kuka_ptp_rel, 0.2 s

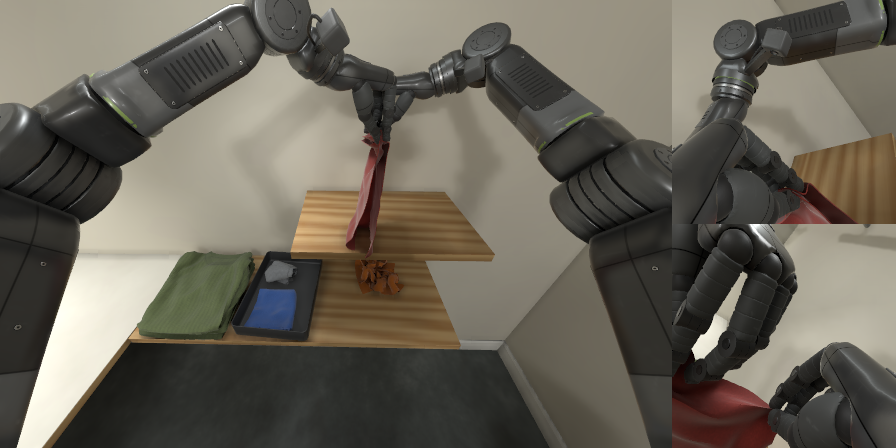R joints 109 22 -77 39 135 -74 -50, 609 -84 589, 13 43 -89, 26 86 45, 0, tips 17 45 123, 21 58 126, 4 53 125, -13 49 121, -28 51 109. L joints 115 18 -78 73 110 -57 -1, 507 -82 603, 16 -31 -94, -43 84 -35, 0, tips 14 -40 125, 24 -50 126, 4 -51 126, -12 -47 122, -27 -49 110. Torso joints 399. Base. Head 0 35. Camera 82 -1 707, 81 0 -58, 0 -100 0

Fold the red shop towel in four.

R: PTP_REL {A1 0.34, A2 1.36, A3 -2.98, A4 -0.80, A5 2.11, A6 -1.83, A7 -2.58}
L: PTP_REL {A1 -0.63, A2 -2.26, A3 -1.06, A4 -0.33, A5 -1.44, A6 1.98, A7 1.43}
